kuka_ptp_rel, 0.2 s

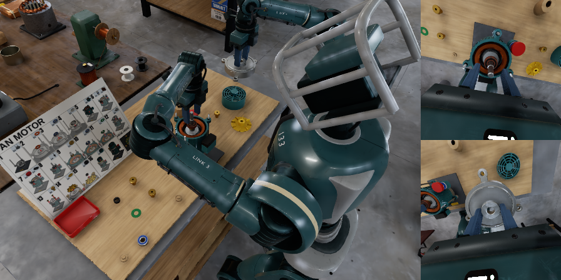R joints 109 58 -88 102 -76 105 -134, 437 -290 330, 1 0 -100, -1 -100 0, 40. L joints 105 8 -98 82 -75 86 -108, 459 -29 246, 1 0 -100, -1 -100 0, 47. Torso joints 417. Base. Camera -4 547 979, 36 -54 -76, -81 -58 3

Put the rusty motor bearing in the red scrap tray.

R: GRIP(0.0)
L: PTP_REL {A1 -1.94, A2 -0.04, A3 -1.24, A4 0.56, A5 -1.73, A6 -1.90, A7 0.46}
